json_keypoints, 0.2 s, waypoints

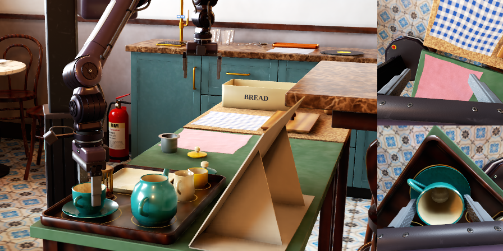R -88 -687 57, 0 1 -100, -20 98 1, 88. L 401 105 203, 0 0 -100, 93 -37 0, 110. Base. Camera -216 -2091 557, 24 94 -23, 97 -25 1
{"right": {"points": [-87.8, -688.4, 177.4, -77.1, -740.2, 57.0, -99.0, -634.5, 57.9]}, "left": {"points": [401.6, 105.0, 323.0, 461.8, 81.2, 202.8, 340.7, 128.6, 203.2]}, "base": [0.0, 0.0, 0.000]}

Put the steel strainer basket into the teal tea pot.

{"right": {"points": [-87.8, -688.1, 177.5, -77.0, -740.0, 57.1, -98.9, -634.2, 58.0]}, "left": {"points": [401.6, 105.0, 323.0, 461.7, 81.1, 202.8, 340.7, 128.6, 203.2]}, "base": [-0.1, 0.1, 0.000]}
